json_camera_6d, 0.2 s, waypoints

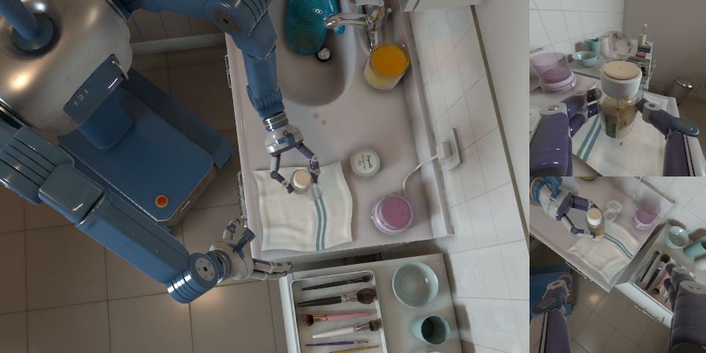R -11 149 1089, 49 -12 86, 71 63 -32, 126, tips 0 -75 145, 12 74 147, -12 74 147. L 90 13 1265, 39 91 16, -91 40 -9, 46, tips 0 33 146, 12 -30 146, -12 -31 146. Camera 1344, 0 -22 -98
{"right": {"position": [-0.011, 0.149, 1.089], "rotation": [0.509, -0.764, -0.396, 0.706, 0.634, -0.315], "gripper": 0.126, "thumb": [0.000, -0.075, 0.145], "index": [0.012, 0.074, 0.147], "middle": [-0.012, 0.074, 0.147]}, "left": {"position": [0.090, 0.013, 1.265], "rotation": [0.151, 0.113, -0.982, -0.910, 0.405, -0.093], "gripper": 0.046, "thumb": [0.000, 0.033, 0.146], "index": [0.012, -0.030, 0.146], "middle": [-0.012, -0.031, 0.146]}}

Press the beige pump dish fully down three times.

{"right": {"position": [-0.036, 0.152, 1.083], "rotation": [0.518, -0.762, -0.389, 0.705, 0.637, -0.311], "gripper": 0.126, "thumb": [0.000, -0.075, 0.146], "index": [0.012, 0.074, 0.147], "middle": [-0.012, 0.074, 0.147]}, "left": {"position": [0.116, -0.031, 1.272], "rotation": [0.200, 0.086, -0.976, -0.833, 0.539, -0.124], "gripper": 0.032, "thumb": [0.000, 0.008, 0.138], "index": [0.012, -0.013, 0.142], "middle": [-0.012, -0.010, 0.142]}}
